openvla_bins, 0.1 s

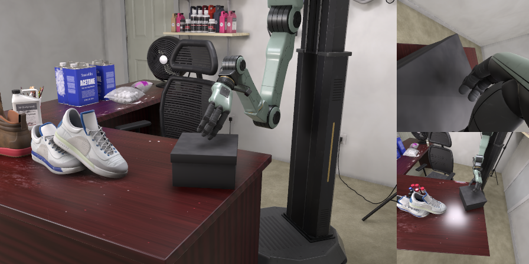R 34 -6 1306, -50 84 23, 4 28 -96, 67, tips 19 14 148, 28 100 150, 5 99 150, -16 100 146. Camera 513, 0 -96 -28

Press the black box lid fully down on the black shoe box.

123 115 119 128 128 128 190 128 125 128 127 130 128 128 131 128 128 131 128
